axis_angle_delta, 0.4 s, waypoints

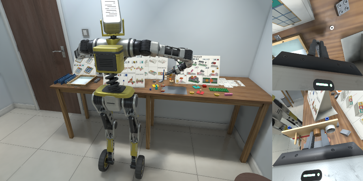R 399 -362 146, -2 87 -50, 100 3 1, 23. L 524 389 67, 0 0 -100, -48 -88 0, 13. Base. Camera -993 -405 643, 87 22 -44, 23 -97 -3

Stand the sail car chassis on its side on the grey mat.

right position: -0.2 0.0 -1.0; rotation: 0.56 0.82 0.08 0.7; gripper: 0.0
left position: 0.0 0.0 0.0; gripper: 0.0
base: 0.0 0.0 0.0
